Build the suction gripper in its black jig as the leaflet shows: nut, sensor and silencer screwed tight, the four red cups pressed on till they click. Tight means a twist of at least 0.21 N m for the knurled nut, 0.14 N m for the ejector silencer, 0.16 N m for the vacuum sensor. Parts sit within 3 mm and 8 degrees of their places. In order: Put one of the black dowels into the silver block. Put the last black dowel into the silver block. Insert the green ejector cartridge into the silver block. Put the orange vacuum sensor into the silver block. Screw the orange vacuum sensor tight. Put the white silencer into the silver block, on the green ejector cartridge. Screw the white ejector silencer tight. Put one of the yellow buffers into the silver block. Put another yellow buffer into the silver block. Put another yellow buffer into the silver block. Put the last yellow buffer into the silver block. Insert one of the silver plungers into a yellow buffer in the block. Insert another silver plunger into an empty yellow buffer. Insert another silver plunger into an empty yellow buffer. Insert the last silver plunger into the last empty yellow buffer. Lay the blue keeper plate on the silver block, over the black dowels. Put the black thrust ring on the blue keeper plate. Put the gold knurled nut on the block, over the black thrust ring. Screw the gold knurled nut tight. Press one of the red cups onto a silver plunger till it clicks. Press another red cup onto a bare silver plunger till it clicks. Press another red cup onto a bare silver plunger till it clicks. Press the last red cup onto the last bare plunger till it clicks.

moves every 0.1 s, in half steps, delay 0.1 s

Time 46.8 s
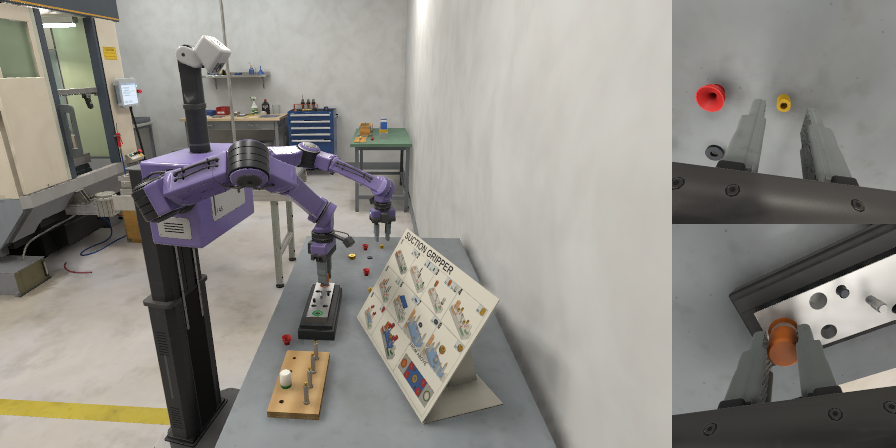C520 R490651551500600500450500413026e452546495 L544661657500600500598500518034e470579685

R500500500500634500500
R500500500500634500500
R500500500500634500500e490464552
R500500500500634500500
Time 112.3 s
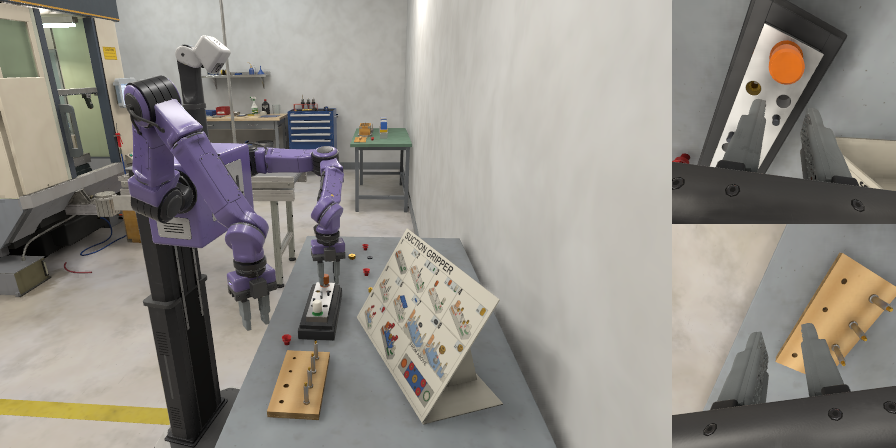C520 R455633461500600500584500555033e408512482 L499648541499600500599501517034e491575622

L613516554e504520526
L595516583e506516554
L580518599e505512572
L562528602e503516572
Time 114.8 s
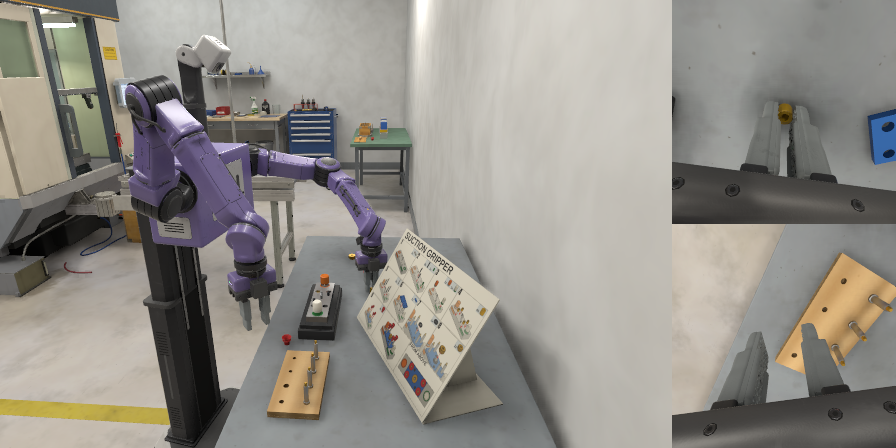C520 R456633461500600500584500555033e408512482 L527668565500600500599500517013e491586636

L500470500
L500442500e504476512
L498416498e506464511
L488398488e505454507
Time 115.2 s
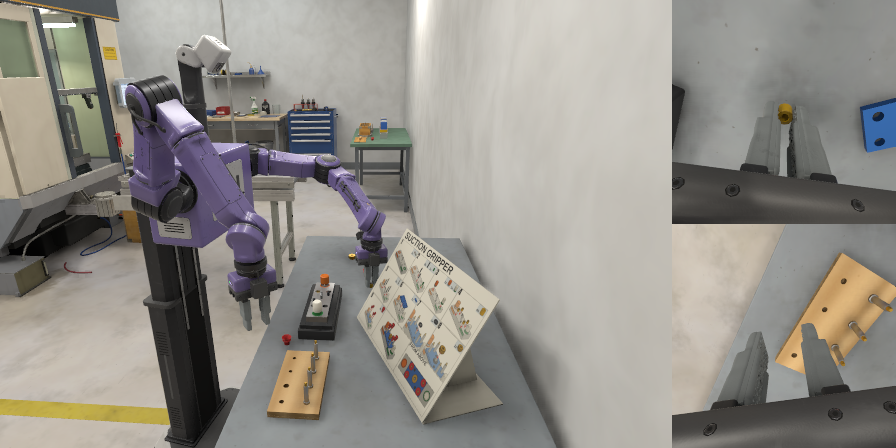C520 R456633461500600500584500555033e408512482 L527659565500600500599500517013e492582638

L478392477e504446499
L457406456e504452483
L440426436e501456465
L423456419e502470443
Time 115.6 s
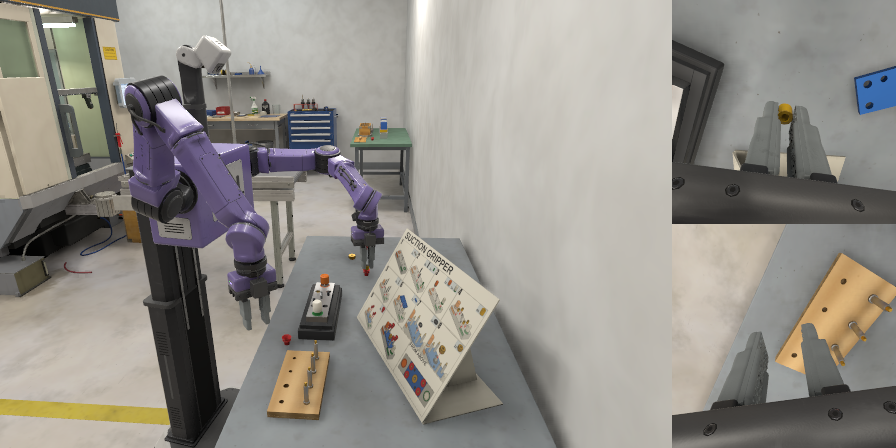C520 R455633461500600500584500555033e408512482 L521643558500600500599500517013e492573636

L414476410e498480436
L409490404e495488428
L407498403e492496418
L407500403e487498413
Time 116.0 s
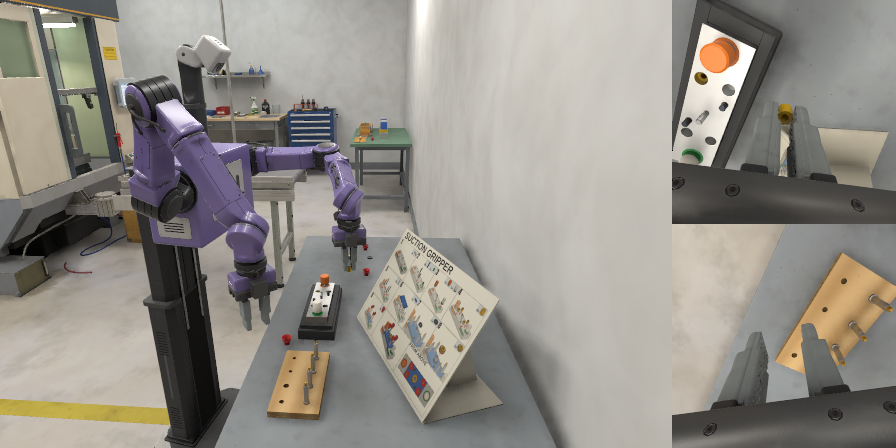C520 R455633461500600500584500555033e408512482 L505640542500600500599500517013e492570623

Re498502500 L407504405e481500412
L412512410e477504414
L421524419e474512421
Re498500500 L438538437e476522435
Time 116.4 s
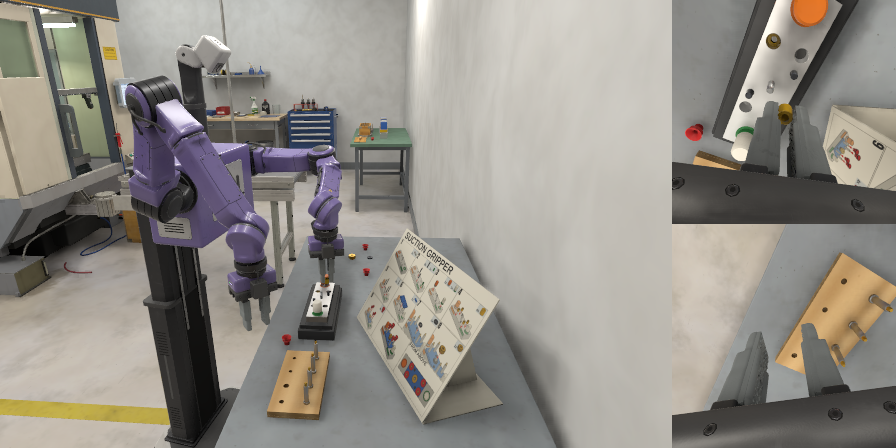C520 R456633461500600500584500555033e408512483 L489641526500600500599500517013e488571608

L457548456e483528452
L476544477e490524473
L491536491e494522489
L500520498
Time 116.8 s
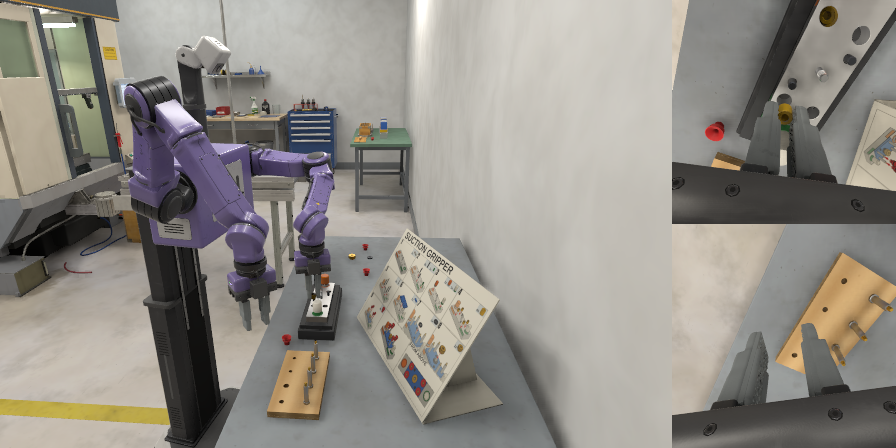C520 R456633461500600500584500555033e408512483 L483649520500600500599500517013e485575601

hold
hold
hold
L500506502
L500512502
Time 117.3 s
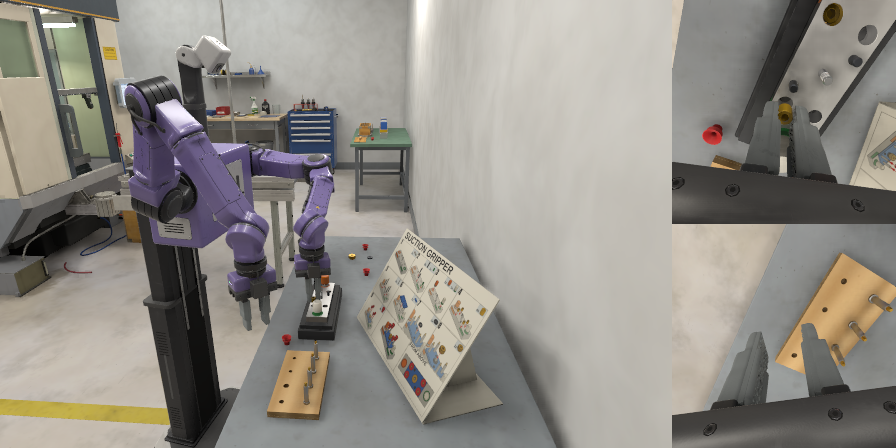C520 R455633461500600500584500555033e408512482 L483650520500600500599500517013e485576601

L500518502
L500518500
L500516500
L498514500
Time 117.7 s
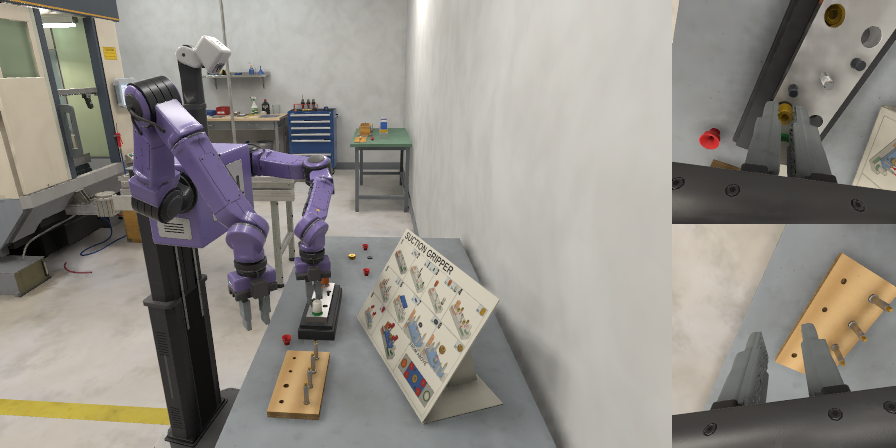C520 R456633461500600500584500555033e408512482 L484653520500600500599500517013e485577601

hold
hold
L500502500
hold
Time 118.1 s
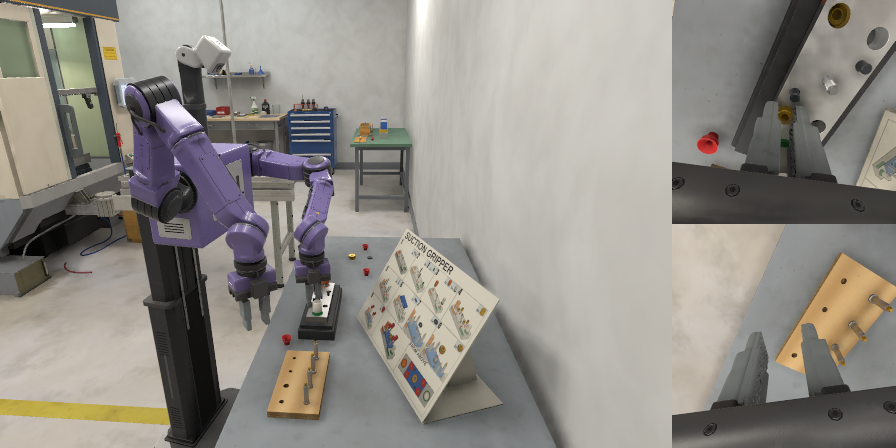C520 R456633461500600500584500555033e408512482 L483655520500600500599500517013e485578601

hold
L500500500500500500510
L500498502500500500509
hold
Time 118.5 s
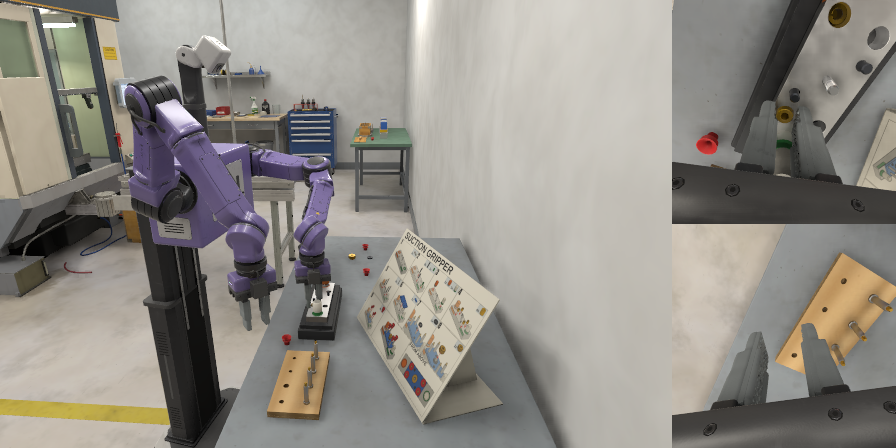C520 R456633461500600500584500555033e408512482 L483655520500600500599500517023e485578601

hold
L500496500
L500480500
L503458504500500500512e505482509
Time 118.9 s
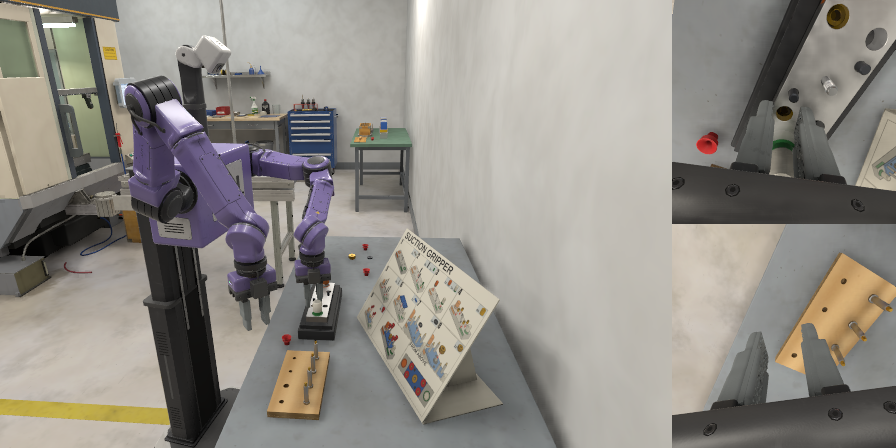C520 R456633461500600500584500555033e408512482 L483654520500600500599500517022e485577601

L515436520e514468528
L531430544e521464547
L551448573e527464575
L565474595e528478595
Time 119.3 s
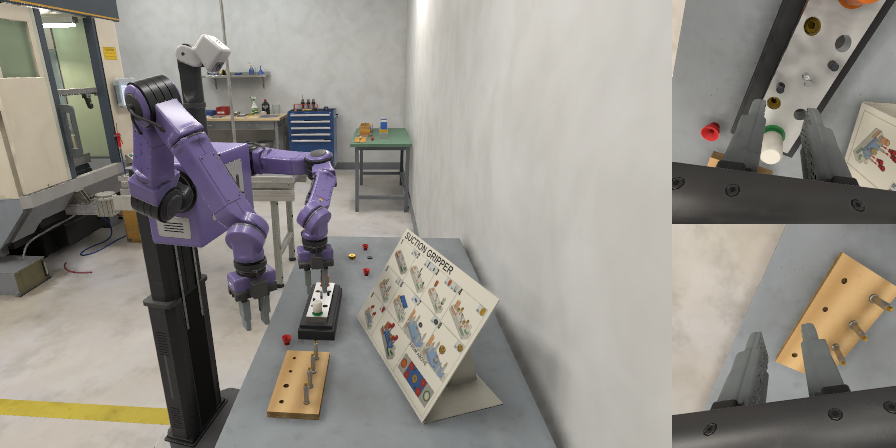C520 R455633461500600500584500555033e408511482 L488643526500600499599500517034e488571609

Re496504503 L573494608e525494601
L573498610e520498604
L573500610e513502601
L573502610e507506598
